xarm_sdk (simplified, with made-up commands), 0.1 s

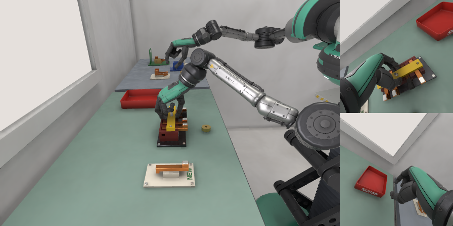R 593 -356 171, 42 -7 -90, 89 -16 43, 15, tips 15 25 124, 15 68 125, 6 44 74, -10 40 66, -21 39 60. L 607 -54 60, -2 -11 -99, -100 5 1, 21, tips 15 -28 124, 24 -65 125, 6 -65 125, -10 -40 64, -21 -39 58. Base. Camera 605 601 378, 1 -90 -43, -100 1 -5
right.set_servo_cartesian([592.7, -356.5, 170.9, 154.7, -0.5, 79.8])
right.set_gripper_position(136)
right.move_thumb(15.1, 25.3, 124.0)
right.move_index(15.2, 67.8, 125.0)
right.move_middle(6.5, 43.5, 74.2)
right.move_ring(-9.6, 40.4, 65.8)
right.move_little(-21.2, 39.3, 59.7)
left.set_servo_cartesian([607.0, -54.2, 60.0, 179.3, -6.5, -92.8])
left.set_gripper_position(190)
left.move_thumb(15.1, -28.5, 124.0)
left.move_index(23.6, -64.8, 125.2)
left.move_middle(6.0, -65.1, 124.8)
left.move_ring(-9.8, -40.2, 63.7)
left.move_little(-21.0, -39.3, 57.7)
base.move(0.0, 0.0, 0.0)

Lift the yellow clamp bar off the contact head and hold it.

right.set_servo_cartesian([593.1, -356.3, 171.1, 154.8, -0.5, 79.8])
right.set_gripper_position(134)
right.move_thumb(15.2, 25.3, 124.0)
right.move_index(14.9, 68.1, 125.0)
right.move_little(-21.0, 39.3, 59.7)
left.set_servo_cartesian([607.2, -54.3, 66.1, 179.2, -6.6, -92.7])
left.set_gripper_position(57)
left.move_thumb(16.3, -43.2, 120.0)
left.move_index(22.9, -58.4, 123.3)
left.move_middle(6.1, -59.0, 123.0)
left.move_ring(-9.8, -40.2, 60.7)
left.move_little(-20.4, -39.3, 56.0)
base.move(0.1, 0.0, 0.0)
